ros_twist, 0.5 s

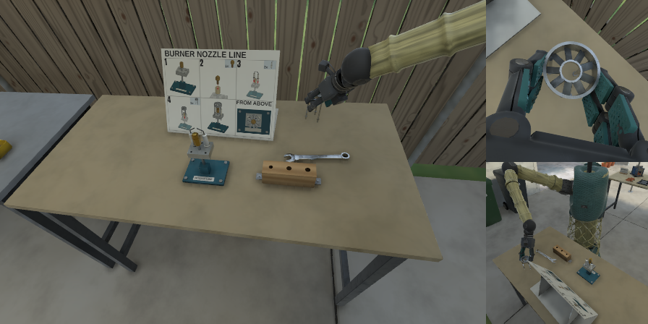R 851 -300 115, 58 0 -82, -2 -100 -1, 56. Base. Camera 279 147 626, 63 -17 -76, -34 -94 -8

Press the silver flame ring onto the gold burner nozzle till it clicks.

twist: {linear: {x: -0.030, y: 0.187, z: 0.102}, angular: {x: 0.00, y: 0.02, z: 0.14}}
gripper: {position: 0.047}
cmd_vel: {linear: {x: 0.000, y: 0.000}, angular: {z: 0.000}}
